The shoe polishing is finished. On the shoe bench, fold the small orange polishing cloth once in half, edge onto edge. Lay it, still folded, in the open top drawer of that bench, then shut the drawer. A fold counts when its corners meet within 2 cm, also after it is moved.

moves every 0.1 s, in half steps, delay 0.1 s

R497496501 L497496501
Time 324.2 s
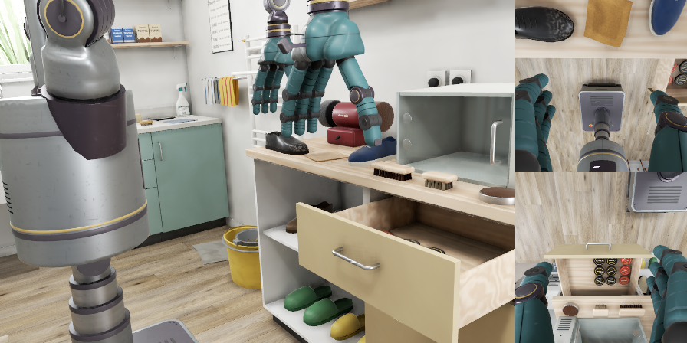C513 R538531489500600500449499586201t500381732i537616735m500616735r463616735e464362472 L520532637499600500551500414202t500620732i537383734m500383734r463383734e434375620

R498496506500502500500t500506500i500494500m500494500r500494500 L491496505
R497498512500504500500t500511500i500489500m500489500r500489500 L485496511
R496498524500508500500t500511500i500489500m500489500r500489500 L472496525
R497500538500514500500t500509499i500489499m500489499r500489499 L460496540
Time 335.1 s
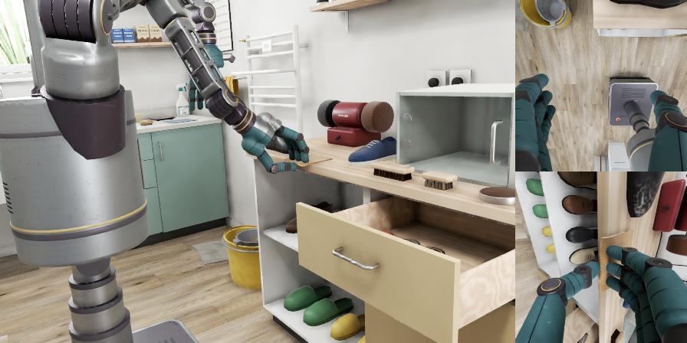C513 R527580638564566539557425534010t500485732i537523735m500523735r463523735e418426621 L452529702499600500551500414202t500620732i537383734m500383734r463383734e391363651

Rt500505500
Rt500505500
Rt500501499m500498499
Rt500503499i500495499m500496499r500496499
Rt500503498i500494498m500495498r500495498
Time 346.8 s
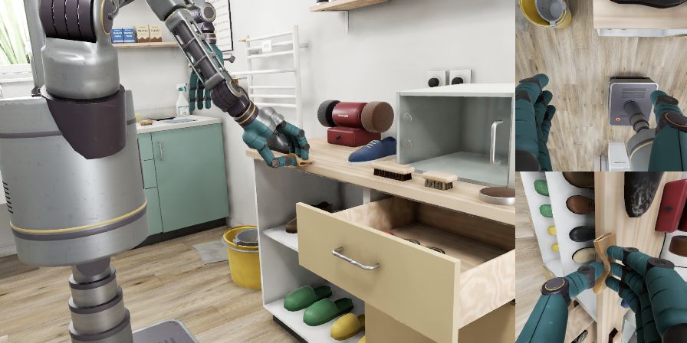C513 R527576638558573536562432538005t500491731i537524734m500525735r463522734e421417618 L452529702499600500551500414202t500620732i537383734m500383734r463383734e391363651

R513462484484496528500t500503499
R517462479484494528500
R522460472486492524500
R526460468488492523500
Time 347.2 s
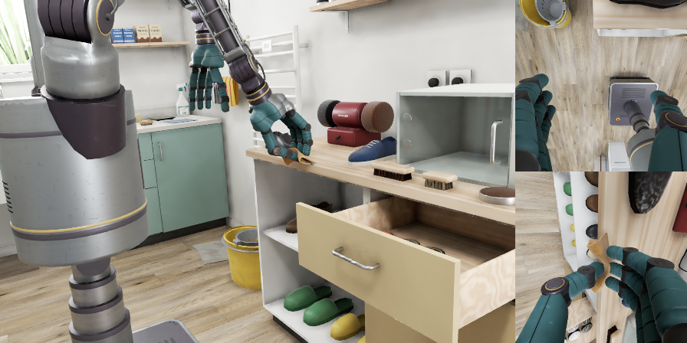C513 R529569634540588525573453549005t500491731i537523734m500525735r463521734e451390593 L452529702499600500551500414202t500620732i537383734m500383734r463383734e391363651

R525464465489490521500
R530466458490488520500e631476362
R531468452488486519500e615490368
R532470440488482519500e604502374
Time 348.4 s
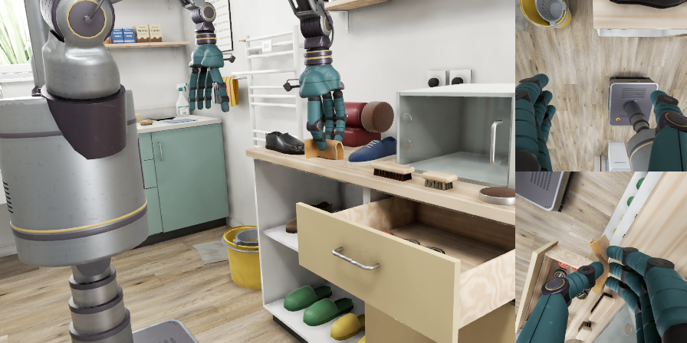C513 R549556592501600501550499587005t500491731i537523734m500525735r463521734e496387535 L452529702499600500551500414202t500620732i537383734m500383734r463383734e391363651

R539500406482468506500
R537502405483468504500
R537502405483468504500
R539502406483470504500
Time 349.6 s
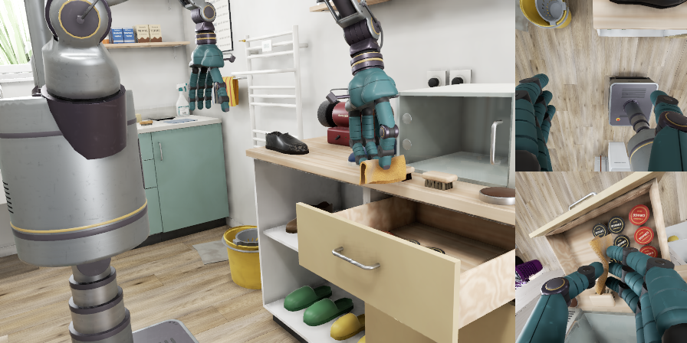C513 R578560530507594466482535592005t500491731i537523734m500525735r463521734e505397521 L452529702499600500551500414202t500620732i537383734m500383734r463383734e391363651

R548512405483470493500
R546516406482472492500
R546522411483476493500
R545532417486482492500
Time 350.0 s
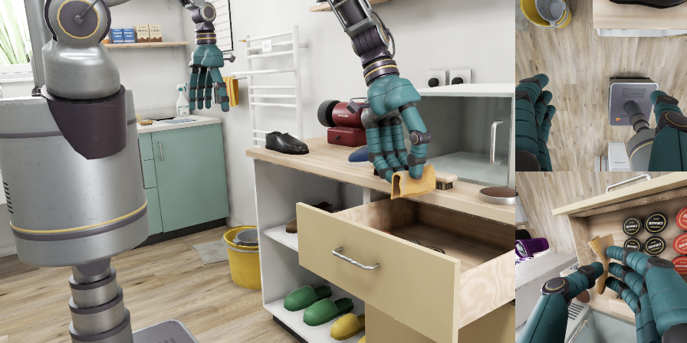C513 R590563508518589457464546581005t500491731i537523734m500525735r463521734e508400519 L452529702499600500551500414202t500620732i537383734m500383734r463383734e391363651

R544540421489488491500
R542548426490490492500
R539552432490492492500
R534558440490494492500
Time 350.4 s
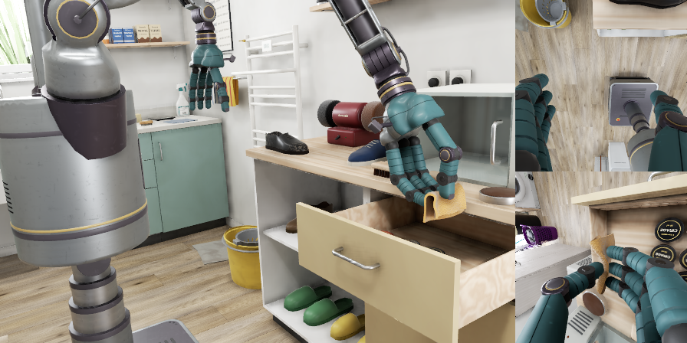C513 R600572491525584452458554572005t500491731i537523734m500525735r463521734e512409519 L452529702499600500551500414202t500620732i537383734m500383734r463383734e391363651

R526562454490496492500
R516560472493496491500e522570526
R507558488495498491500
R501546498494498493500
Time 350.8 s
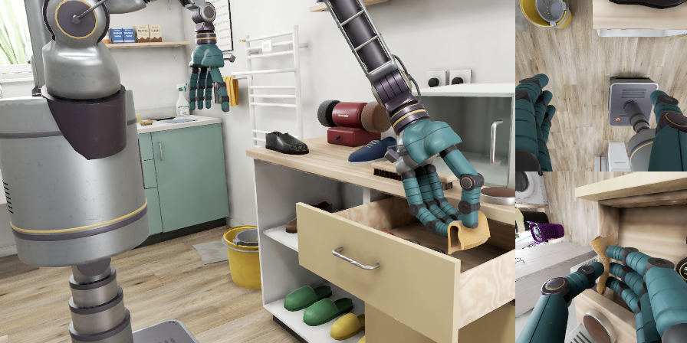C513 R607587479530579447458561567005t500491731i537523734m500525735r463521734e519426522 L452529702499600500551500414202t500620732i537383734m500383734r463383734e391363651

R498532504
R497516507
R497504503499500497500
hold
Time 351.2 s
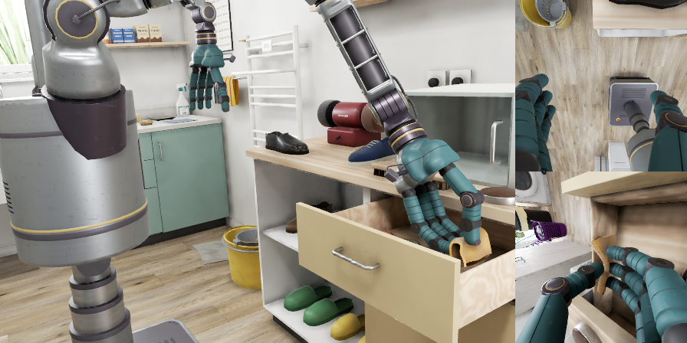C513 R607594479532577445459564566005t500491731i537523734m500525735r463521734e520432526 L452529702499600500551500414202t500620732i537383734m500383734r463383734e391363651

hold
hold
hold
hold
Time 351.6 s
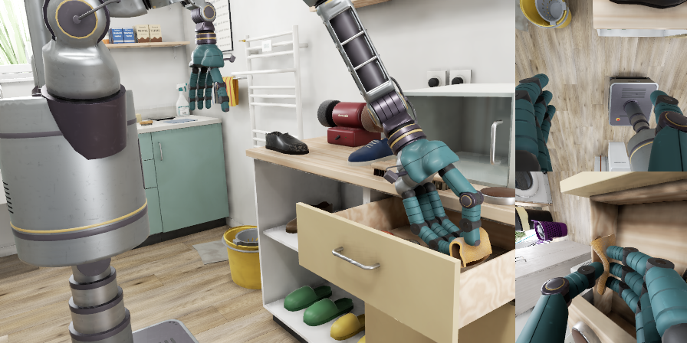C513 R607594479533577445460564565005t500491731i537523734m500525735r463521734e520432527 L452529702499600500551500414202t500620732i537383734m500383734r463383734e391363651

R495496502
R494496504
R497496503
hold
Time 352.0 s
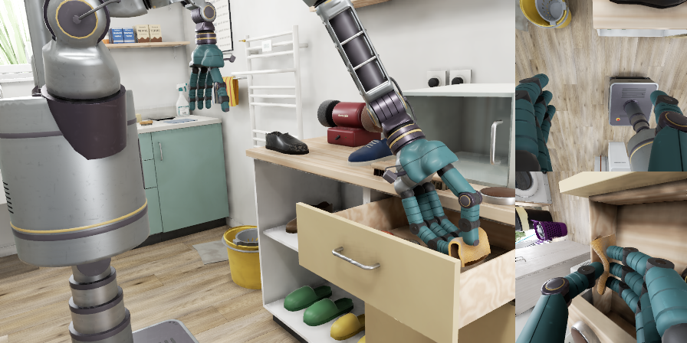C513 R607594480533577445460564565005t500491731i537523734m500525735r463521734e519432527 L452529702499600500551500414202t500620732i537383734m500383734r463383734e391363651

hold
R502520496495498496500
R508546492492498492500
R506566492490498492500
R506566492490498492500
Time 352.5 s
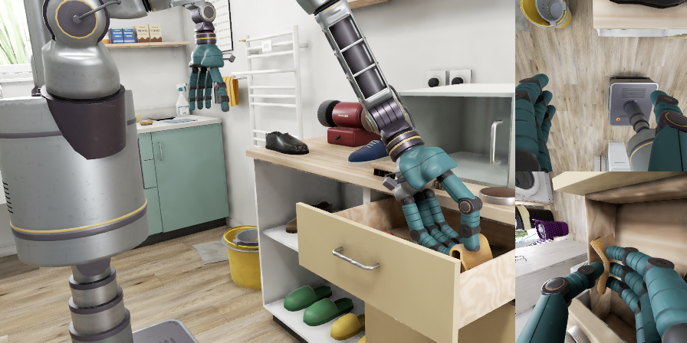C513 R608599479534575443461567564005t500491731i537523734m500525735r463521734e520438530 L452529702499600500551500414202t500620732i537383734m500383734r463383734e391363651

R501558498
R497544503
R492530510506498502500
R488522514511500505500
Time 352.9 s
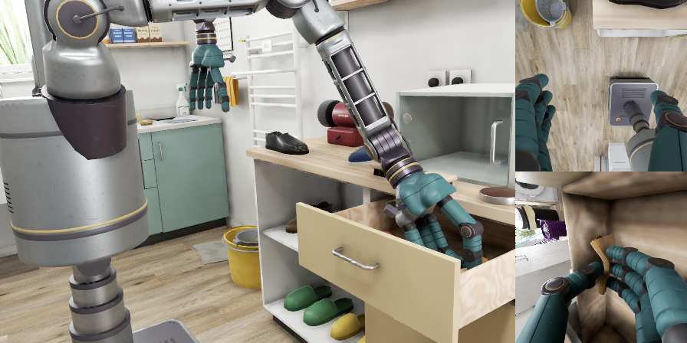C513 R609613478537571440463570561005t500491731i537523734m500525735r463521734e521454534 L452529702499600500551500414202t500620732i537383734m500383734r463383734e391363651

R486516518516500509500
R483514519519500512500
R485510520522500514500
R484506522524500514500
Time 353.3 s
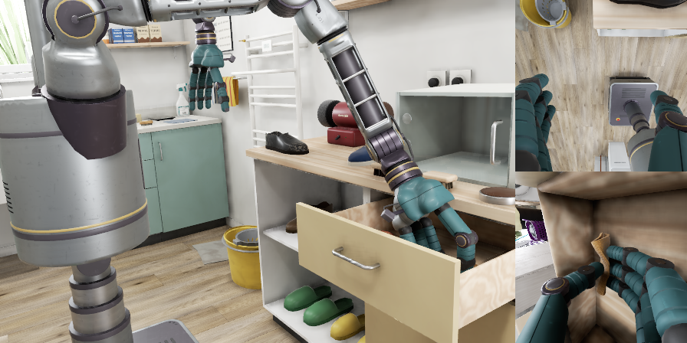C513 R606617482532578447459562567005t500492731i537523734m500525735r463521734e522452528 L452529702499600500551500414202t500620732i537383734m500383734r463383734e391363651

R487502521525498513500m500496499
R489502517523498512500
R492500510518500510500
R493498506512500507500
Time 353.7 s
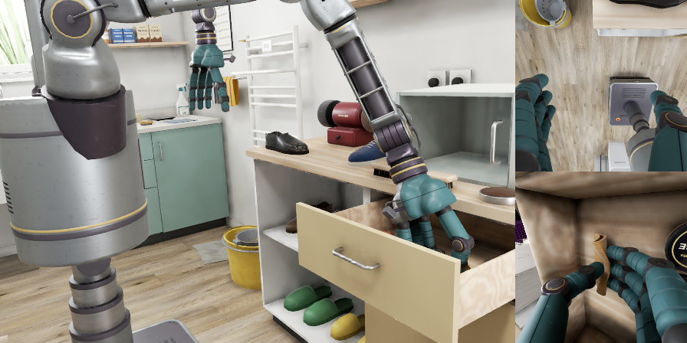C513 R603620487525588460453547575005t500492731i537523734m500525735r463521734e524447514 L452529702499600500551500414202t500620732i537383734m500383734r463383734e391363651

R496496505509500504500
hold
hold
R498496499500500500500
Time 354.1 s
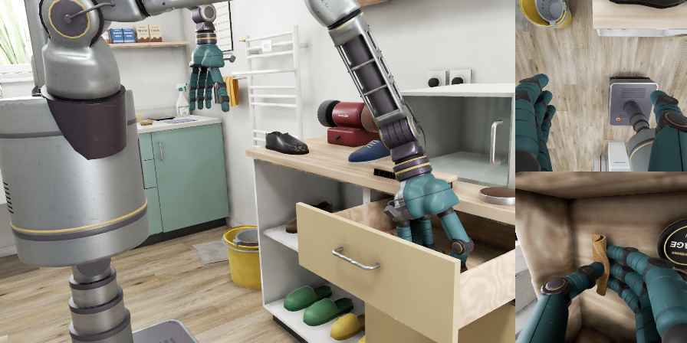C513 R602620488522591466452540578005t500492731i537523734m500525735r463521734e524446507 L452529702499600500551500414202t500620732i537383734m500383734r463383734e391363651

hold
hold
R495494502504500502500
R494492504507502505500t500495500i500502500m500498499r500502500
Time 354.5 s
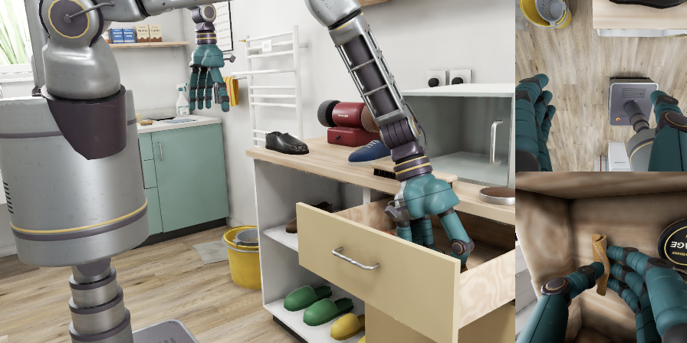C513 R602620488521592466452540578005t500492731i537523734m500525735r463521734e524446506 L452529702499600500551500414202t500620732i537383734m500383734r463383734e391363651

R491492505510502506500t500483501i500506501m500503500r500507501
R491492511514500508500t500476501i500508501m500506500r500510501
R488490512514500508500t500478501i500507501m500507500
R489484515514500508500i500504500r500505500
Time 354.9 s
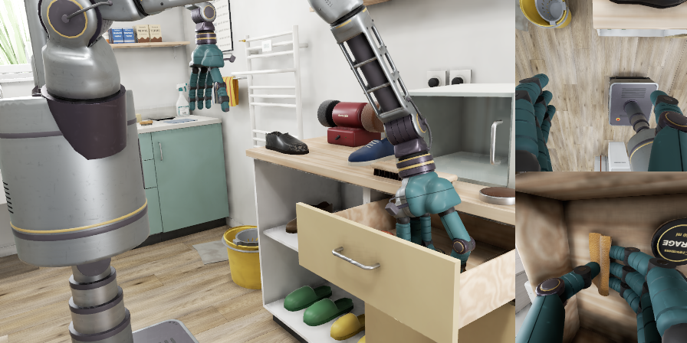C513 R601619490517594472451533581019t500479732i537528734m500527735r463527734e523445499 L452529702499600500551500414202t500620732i537383734m500383734r463383734e391363651

R489478517510500506500
R488474514507500503500
R488474512
R493468506
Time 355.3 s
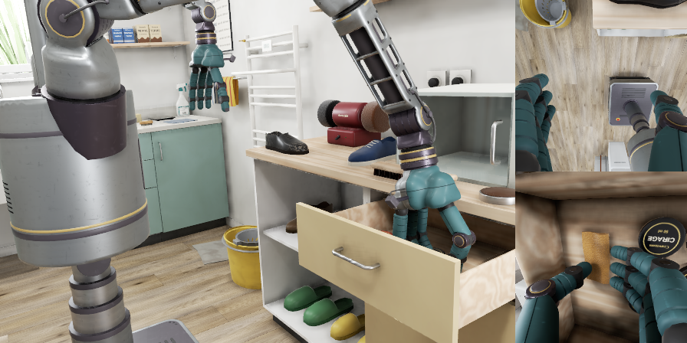C513 R599616494513597479449525583037t500466732i537531735m500532735r463532735e522442492 L452529702499600500551500414202t500620732i537383734m500383734r463383734e391363651

R492456508
R494438508
R494424510
R494418510
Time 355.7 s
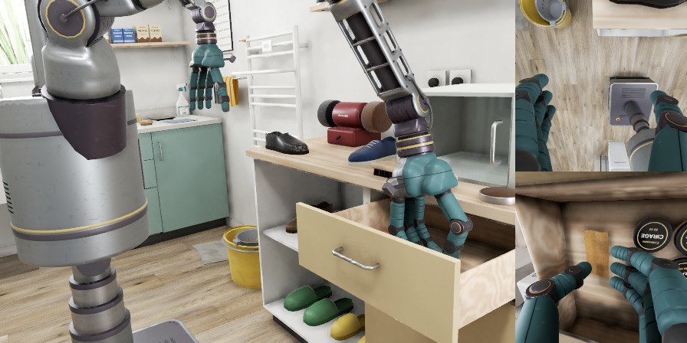C513 R598607495514597479450525583038t500465732i537531735m500532735r463532735e521434492 L452529702499600500551500414202t500620732i537383734m500383734r463383734e391363651

R491412511
R491406511
R492402510
R494402510e478450486
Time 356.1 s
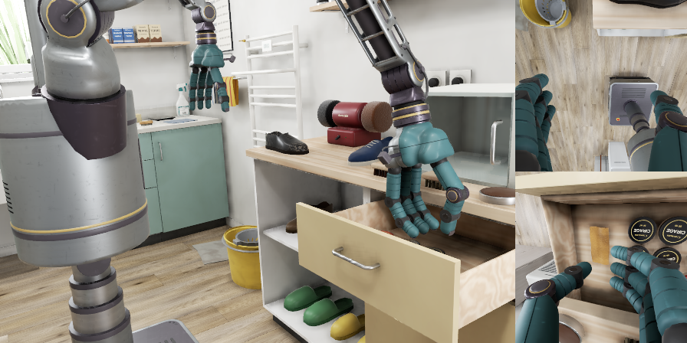C513 R596587498514597480450525583038t500465732i537531735m500532735r463532735e514415490 L452529702499600500551500414202t500620732i537383734m500383734r463383734e391363651

R494404510
R492412510
R494430508
R495454507
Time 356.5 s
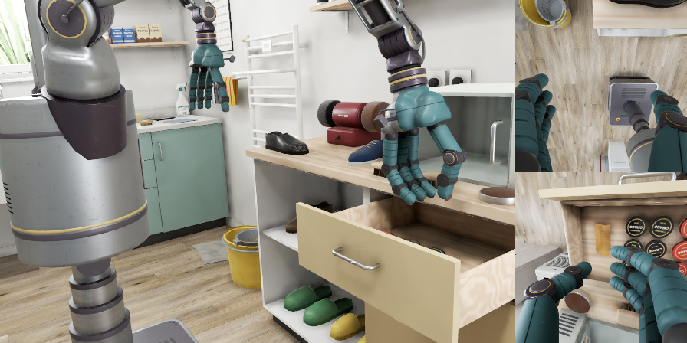C513 R595570500514597480449525583038t500465732i537531735m500532735r463532735e509405488 L452529702499600500551500414202t500620732i537383734m500383734r463383734e391363651

R497478503
R498492499
hold
hold
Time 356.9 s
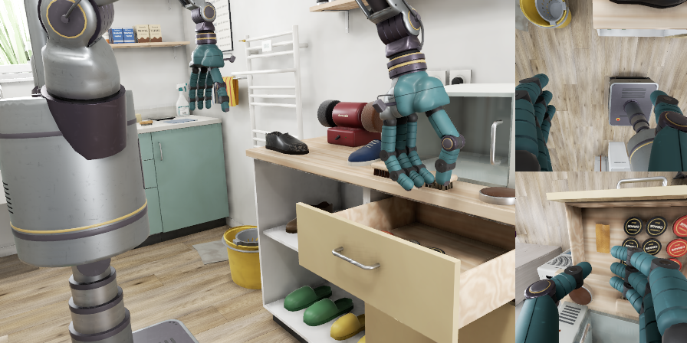C513 R595564500513597479449524583038t500465732i537531735m500532735r463532735e508402488 L452529702499600500551500414202t500620732i537383734m500383734r463383734e391363651

R491498496502506501500t500498500i500503500m500502500r500502500
R480498492504510500500t500492500i500508500m500508500r500508500
R466500484509518499500t500487500i500513500m500513500r500513500
R455502479513524499500t500483500i500517500m500517500r500517500
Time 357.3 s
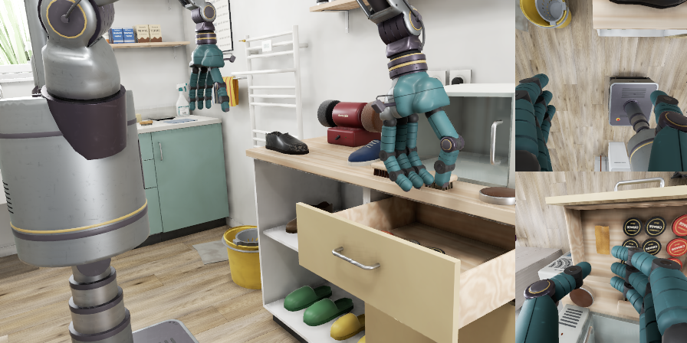C513 R593564499512597480453523585042t500463732i537534735m500534735r463534735e507401487 L452529702499600500551500414202t500620732i537383734m500383734r463383734e391363651

R447504471517530501500t500481500i500518500m500518500r500518500
R441506469518532503500t500481500i500518500m500518500r500518500
R441506469518532503500t500481500i500518500m500518500r500518500
R441506471519532501500t500481500i500518500m500518500r500518500
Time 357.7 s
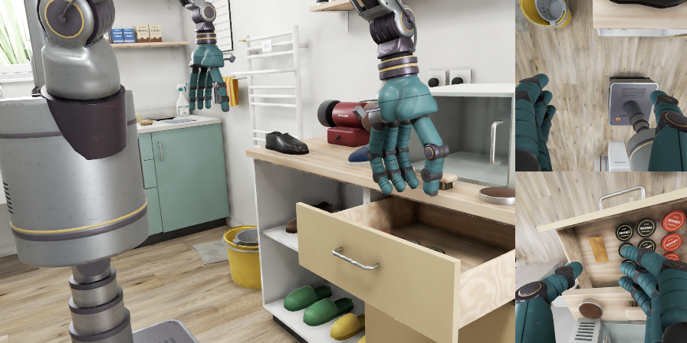C513 R583566494509599489472513595083t500443732i537555735m500555735r463555735e503397479 L452529702499600500551500414202t500620732i537383734m500383734r463383734e391363651

R441506471517532501500t500481500i500519500m500518500r500519500
R441506471517532501500t500480500i500519500m500518500r500519500
R442506472518532503500t500483500i500516500m500516500r500516500
R441506469518532503500t500488499m500510499
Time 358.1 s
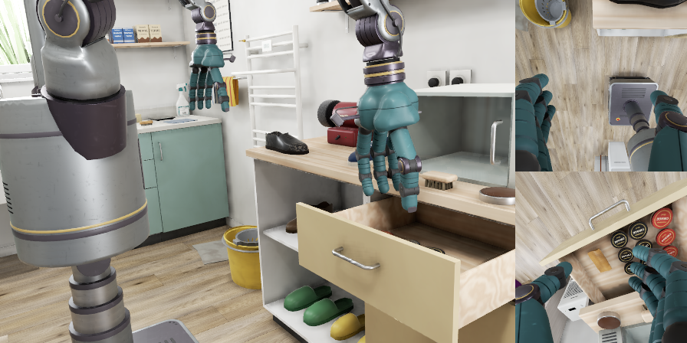C513 R569568488508600501499499600133t500418733i537581735m500580735r463581735e495393467 L452529702499600500551500414202t500620732i537383734m500383734r463383734e391363651

R441506469519532501500t500494499
R439508470519532501500
R439506470518530503500m500501500
R439508470518530503500
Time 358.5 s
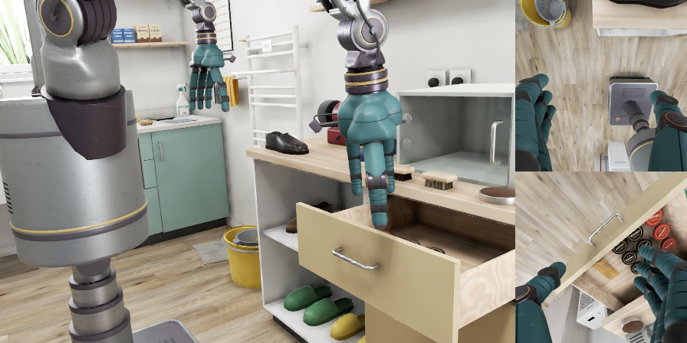C513 R557571481509599512524487596148t500411732i537587735m500587734r463587735e488391455 L452529702499600500551500414202t500620732i537383734m500383734r463383734e391363651

R440510473517532501500
R441514475518532499500
R442524482519530497500
R444536488518530492500
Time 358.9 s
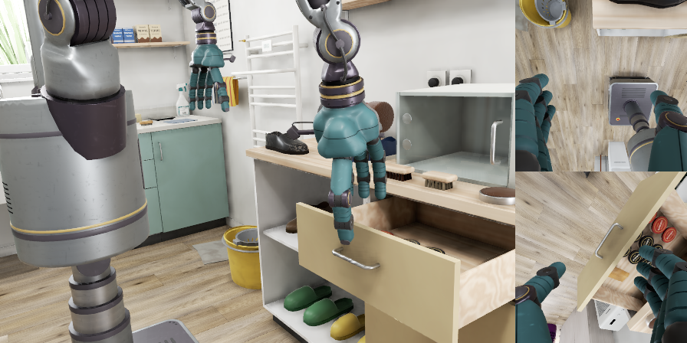C513 R546573477512597520544477587149t500410732i537587735m500588735r463587735e481391446 L452529702499600500551500414202t500620732i537383734m500383734r463383734e391363652

R446546495517530490500
R447550497516530487500
R446552499514530486500
R450552501514530486500
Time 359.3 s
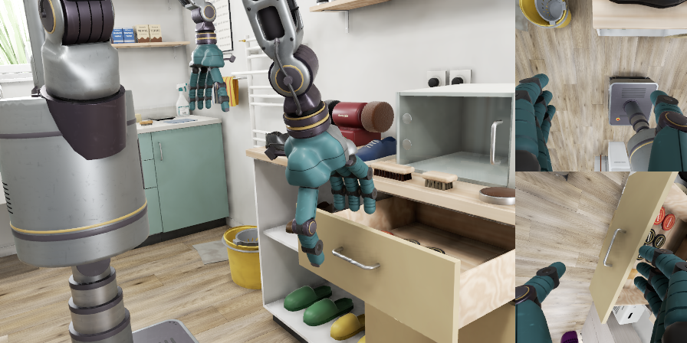C513 R535583475524593527560464571149t500410732i537587735m500588735r463587735e473400430 L452529702499600500551500414202t500620732i537383734m500383734r463383734e391363652

R457554504514528486500
R467556506514524486500
R482558512512520486500
R493558517510516487500
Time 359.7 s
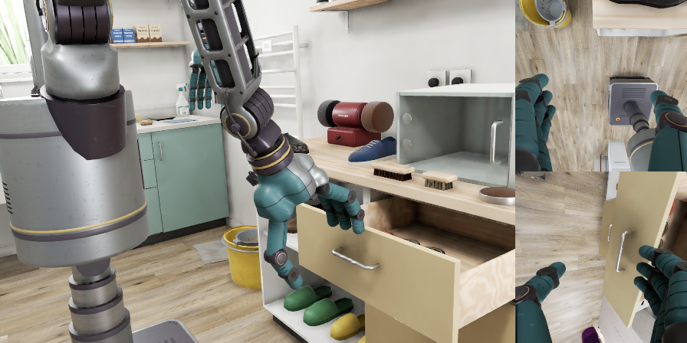C513 R527596475541587529570450551149t500410732i537587735m500588735r463587735e462424408 L452529702499600500551500414202t500620732i537383734m500383734r463383734e391363652

R507548520509510489500
R518534520506508490500
R526520522506504492500
R533510525503500493500
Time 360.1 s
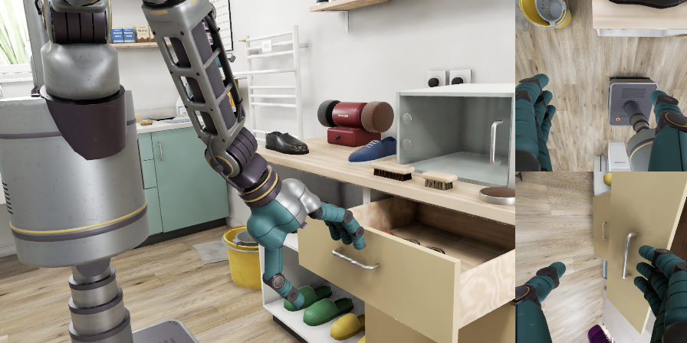C513 R529605479549582530570443543149t500410732i537587735m500588735r463587735e459438403 L452529702499600500551500414202t500620732i537383734m500383734r463383734e391363652

R542504528503500493500
R550504532505500493500
R564506540506500492500
R576508547505500489500i500504499m500504500r500505499e530556510
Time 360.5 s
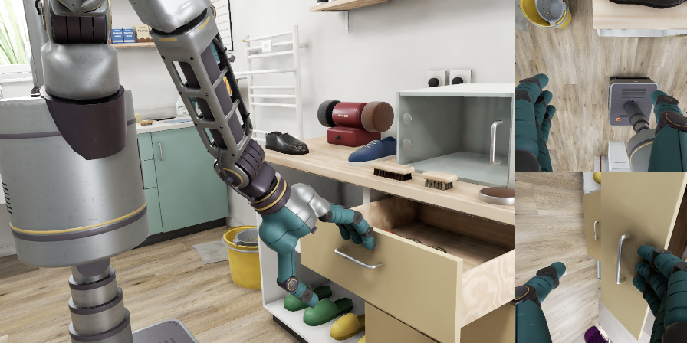C513 R537607484553578533567437540146t500410732i537584735m500584735r463584735e460447402 L452529702499600500551500414202t500620732i537383734m500383734r463383734e391363652

R582508552505500489500i500506499m500506500r500507499
R584506552506500490500i500506499r500508499
R584506552506500490500i500507499m500507499r500508499
R584506552507500488500m500508499r500509499
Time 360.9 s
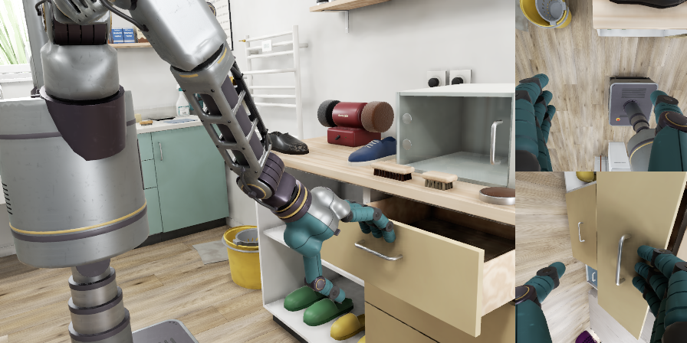C513 R553610494560571537561429537146t500410732i537585735m500584735r463584735e464461402 L452529702499600500551500414202t500620732i537383734m500383734r463383734e391364651

R582504552505500487500i500507499m500508499r500509499e528570522
R582504554505500487500m500508499r500510499
R582502554507500488500i500507500m500509499
R578502552507500488500r500510499
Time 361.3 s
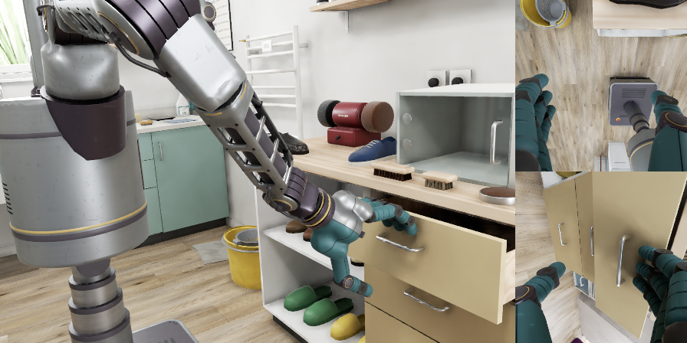C513 R570612504566563541554422533147t500410732i537586734m500585734r463585734e467477406 L452529702499600500551500414202t500620732i537383734m500383734r463383734e391363651

R570500546505502489500i500507500r500510499
R557496539503502493500m500508500r500510499
R543494531502500494500
R532494522500500496500
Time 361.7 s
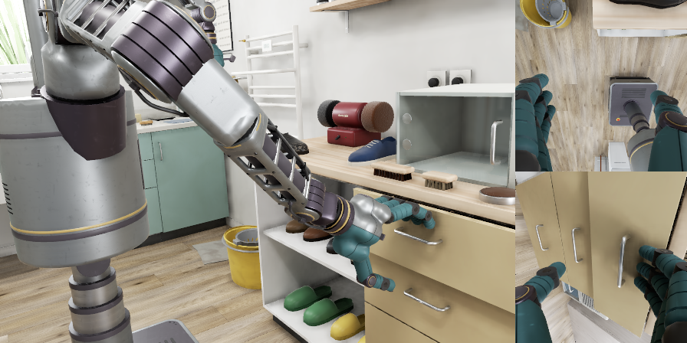C513 R584614512571555543548417528149t500410732i537588735m500588734r463588734e469491410 L452529702499600500551500414202t500620732i537383734m500383734r463383734e391363651

R524494516500500496500
R518492514
R511492511m500506499r500507500e515500511
Ri500504499r500506500e516492509
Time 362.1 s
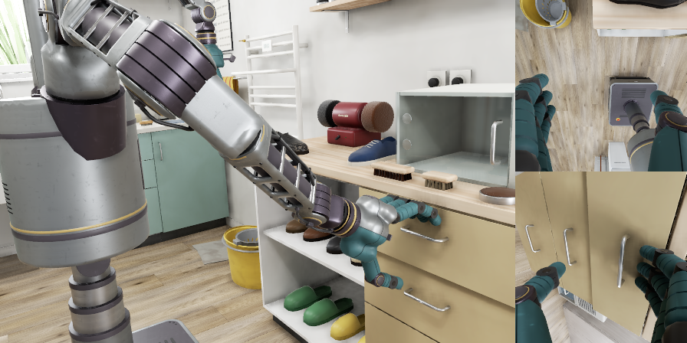C513 R588614515573552544545415527150t500410732i537589735m500588735r463589734e469496412 L452529702499600500551500414202t500620732i537383734m500383734r463383734e391363651

hold
hold
Rm500505499r500505499
R509494510i500502500m500504499
